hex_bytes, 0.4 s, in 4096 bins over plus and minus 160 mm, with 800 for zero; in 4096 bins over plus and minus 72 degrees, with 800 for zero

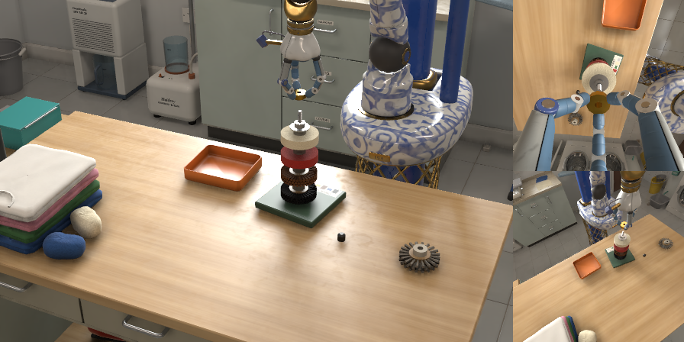R 87 784 1660, 0 100 1, 75 -1 66, 28, tips 0 -23 145, 19 11 145, -18 11 145. Base. Camera 1105, -1 52 86, 100 2 0

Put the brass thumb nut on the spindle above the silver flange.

7F4809859800800800E7C800800800800800800800800800800800800
